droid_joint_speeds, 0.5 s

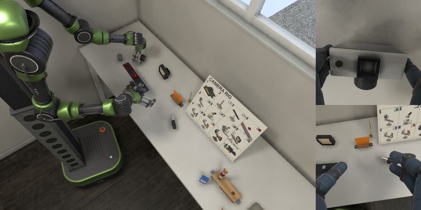R joints 23 -19 121 59 -88 43, 474 -220 1088, 75 14 -64, 18 -98 0, 69, tips 0 -44 146, 12 42 147, -12 42 147. L joints 0 22 46 -44 -51 -118, 589 295 853, -12 13 -98, 74 68 0, 108, tips 0 62 147, 12 -62 148, -12 -62 148. Torso joints 826. Base. Camera 257 -887 2124, 20 49 -85, 93 -38 0

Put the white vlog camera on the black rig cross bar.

[0.00, 0.00, 0.00, 0.00, 0.00, 0.00, 0.45, 0.000, 0.000, 0.000, 0.000, 0.000, 0.000, 0.000, 0.000, 0.000, 0.00, 0.00, 0.00, 0.00, 0.00, 0.00, 0.34, 0.000, -0.074, -0.005, 0.000, 0.061, 0.000, 0.000, 0.061, 0.000, 0.000, 0.000, 0.000, 0.000]
